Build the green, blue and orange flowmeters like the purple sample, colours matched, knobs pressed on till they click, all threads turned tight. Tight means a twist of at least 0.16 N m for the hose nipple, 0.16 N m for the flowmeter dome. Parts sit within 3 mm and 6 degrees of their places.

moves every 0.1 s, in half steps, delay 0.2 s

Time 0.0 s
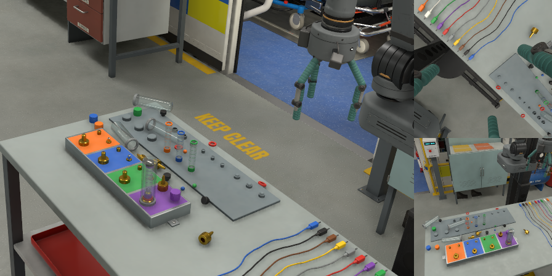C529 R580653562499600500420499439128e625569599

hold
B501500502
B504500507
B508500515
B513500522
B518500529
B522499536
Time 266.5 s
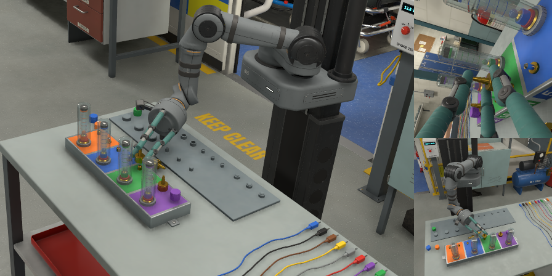C529 R480722617462518409423548541032e520651684

R500506500498500499500
R500514500494500498500
R500522500494500498500
R500524500496500499500
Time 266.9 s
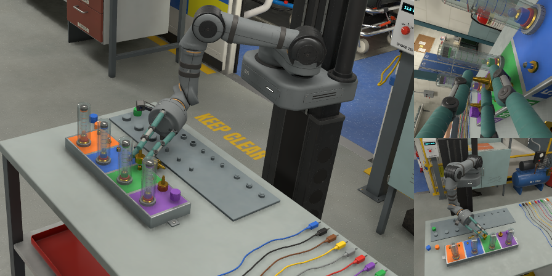C529 R480723617463516409423550540032e520654684

R499518502
R499508502e506508502
hold
R500500500
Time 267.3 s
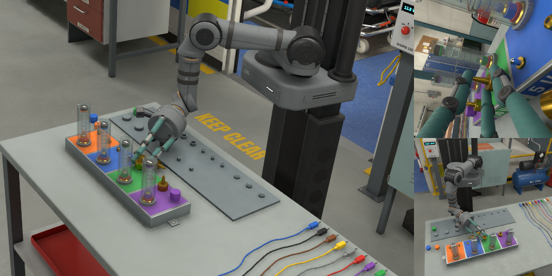C529 R480727617463516408424551540032e519657685

hold
R500500500500500500516
hold
hold
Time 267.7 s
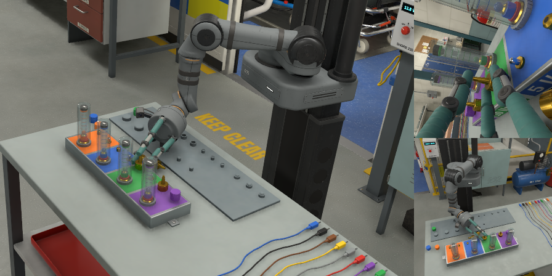C529 R480727618463515408424551539033e519658685

hold
hold
hold
R499500497507500498500
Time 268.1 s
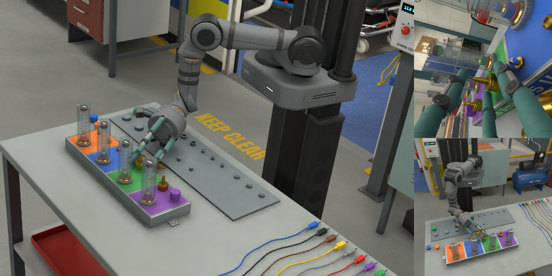C529 R480727618463515408424551539048e519658685

R498500495522500491500
R498500495535500486500
R498500495546498481500
R498502493553498477500
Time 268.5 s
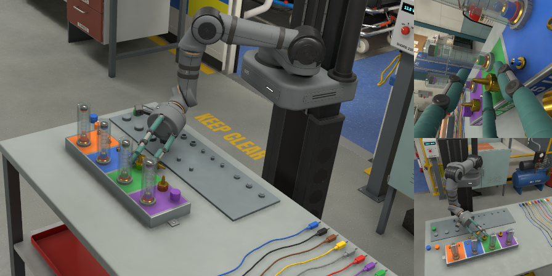C529 R480727617464531412426549547048e520647682

R498502493556500476500
R500504494556500476500
R501504496553500477500
R498504499550500480500
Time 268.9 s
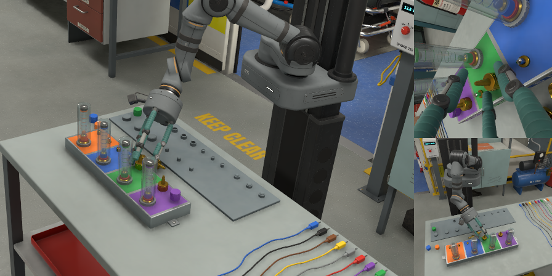C529 R480727615473568432433538564048e524624669

R496504500540502485500
R497504501531502486500e483472466
R502504501526500488500
R503504499525500490500
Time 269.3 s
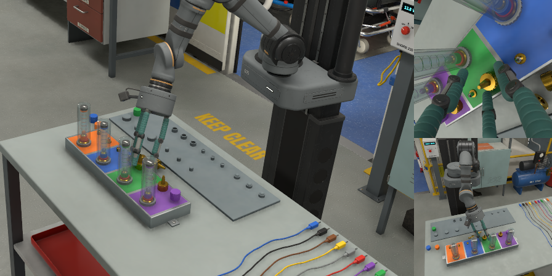C529 R479728615483589457438524574048e522613659

R503504499523500490500
R500502500521500489500
R504502501524500488500
R504502501528500489500
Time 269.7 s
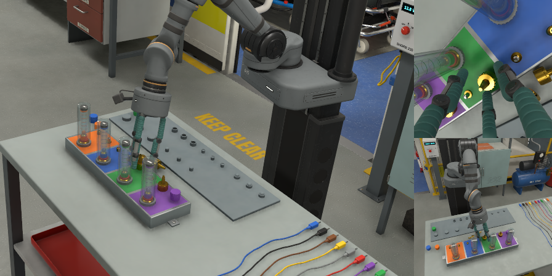C529 R479728615489596473439515578048e516611655

R502504501530500490500
R500504504530500488500
R500502506525500490500
hold
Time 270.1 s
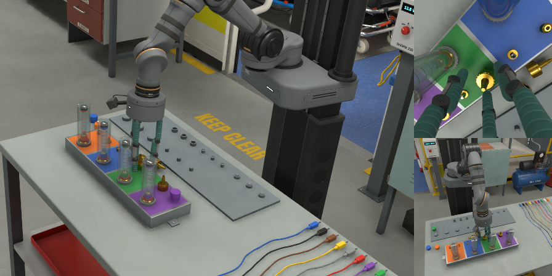C529 R480729615498600495440503580048e515616648

hold
hold
hold
R500500500499500502486
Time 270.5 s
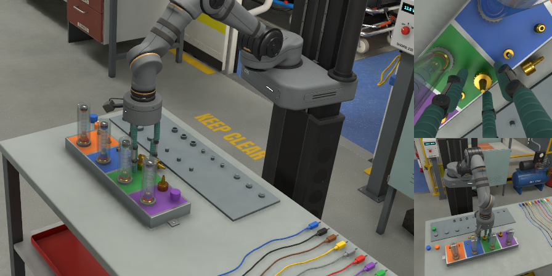C529 R479729616500600500440500580048e514618646

R500500500499494502500
R500498500499456502500
R500500500500418500500
R500500500501402498500
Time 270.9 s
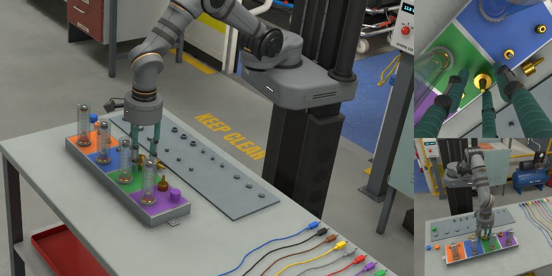C529 R479729616498600499429499570037e515618646

R500500500500398500500
R500500500500396500500
R500500500500398500500
R500500500500398500500
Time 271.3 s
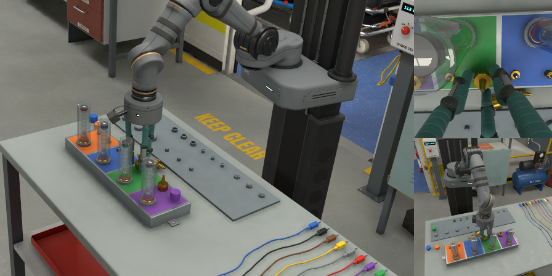C529 R480729616499600499400499501034e513617647

R500500500500398500500
R500500500500398500500
R500500500502398501500
R500500500502398501500
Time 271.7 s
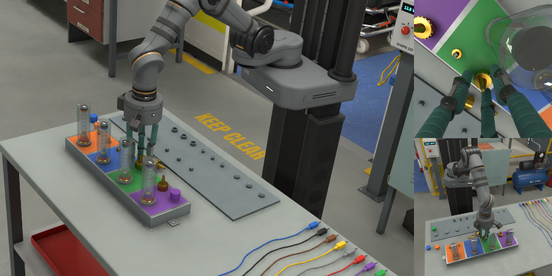C529 R480729616499600499429498430034e512617649

R500500500501398498500
R500500500501398498500
R498500499500402500500
R500500500500430500500
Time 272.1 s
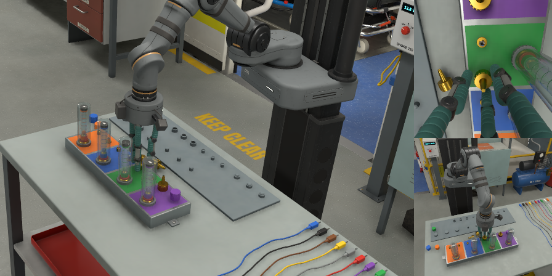C529 R480729616499600500499500400034e511617650

R500500500500464500485
R500500500500486500500
hold
hold
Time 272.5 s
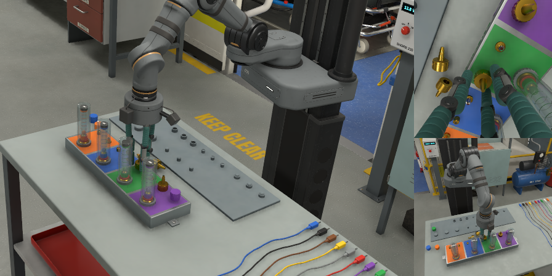C529 R480729616498600499534500406028e511617650

hold
hold
hold
R500500500500500500490
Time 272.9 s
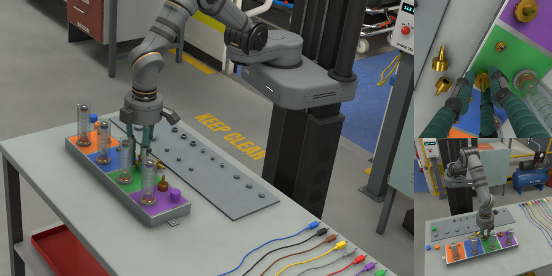C529 R480729616498600499534500406025e511617650

R500500500500508500500
R500500500500548500500
R500500500500590500500
R500500500498608499500
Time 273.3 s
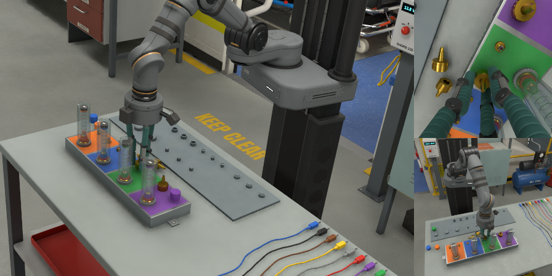C529 R480729616498600499519500402025e511617650

R500500500498612499500
R500500500498614499500
R500500500498614499500
R500500500498614499500
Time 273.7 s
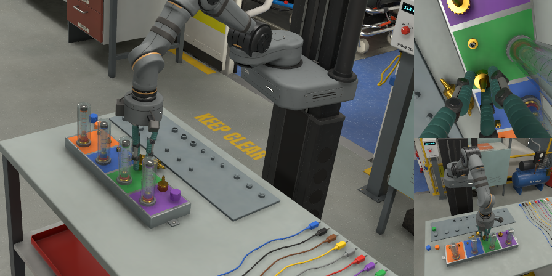C529 R480729616498600500439499421025e512617649

R500500500498614499500
R500500500498612499500
R500500500498612499500
R500500500497612501500
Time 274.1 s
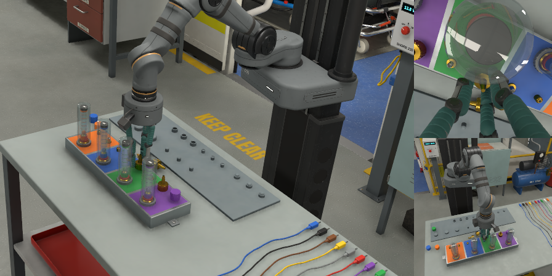C529 R480729616499600500400499496025e513618647

R500500500497606501500
R500500500497566501500
R500500500497522501500
hold
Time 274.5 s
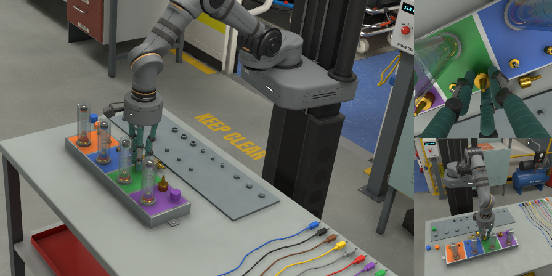C529 R480729616499600500421499562025e515618646

hold
R500500500497500501510
R500500500497500501508
hold
hold
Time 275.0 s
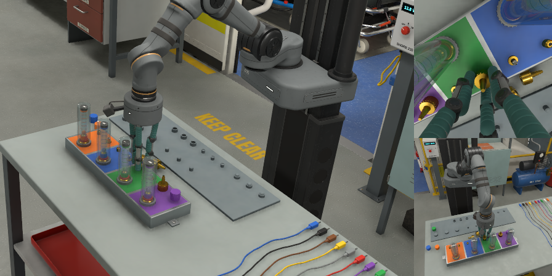C529 R480729616499600500422499563027e515618646

R501500498500474500500
R500500500500428500500
R500500500500398500500
R500500500502388501500
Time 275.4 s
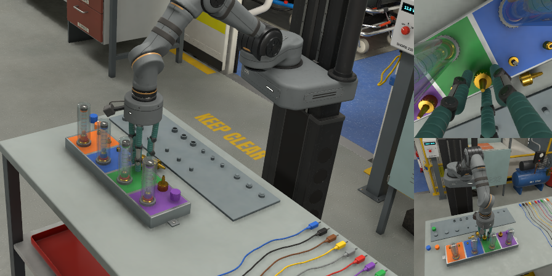C529 R480729616499600499413499550033e514618647

R498500499502386501500
R500500500500386500500
R499500502500388500500
R499500502500388500500
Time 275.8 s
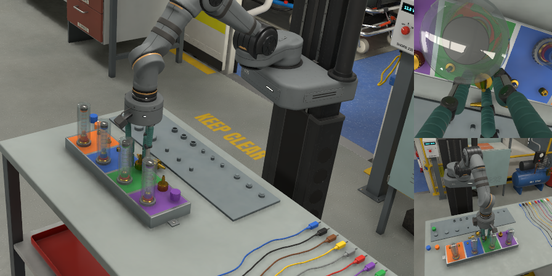C529 R480729616498600500405498467033e513617648

R500500500501388498500
R500500500503386499500
R500500500502388501500
R500500500500388500500
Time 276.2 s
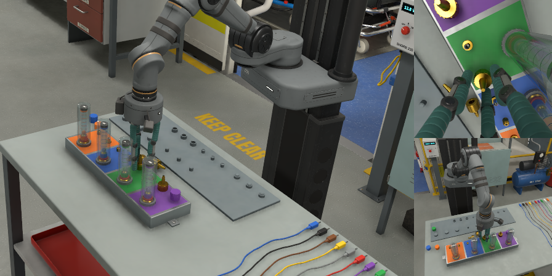C529 R479729616499600500463499407033e511617649

R500500500500388500500
R498500499501388498500
R500500500501386498500
R500500500500386500500
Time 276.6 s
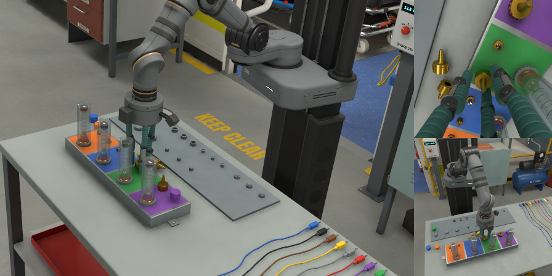C529 R480729616498600499547500412033e510618650

R500500500500386500500
R500500500502388501500
R500502500502388501500
R500500500500388500500
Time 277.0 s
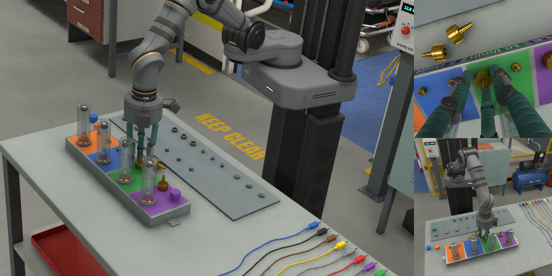C529 R479729616499600499598501478033e509618652

R500498500501388498500
R500500500502388501500
R500502500502388501500
R500500500502388501500
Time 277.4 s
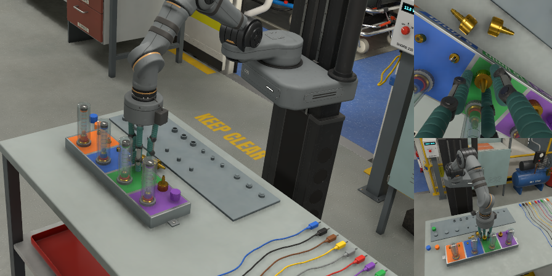C529 R479729616499600499580501560033e509619653

R500500500500386500500
R500500500501386498500
R500500500503408499500
R500500500500446500500
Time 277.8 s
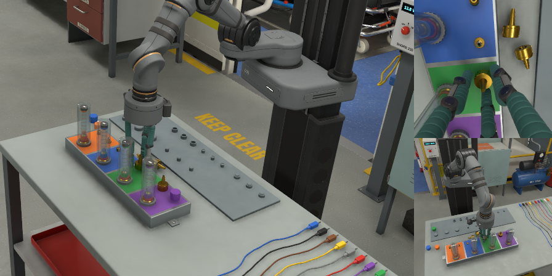C529 R480729616499600499506501600033e508620654

R500500500500474500486
hold
hold
hold
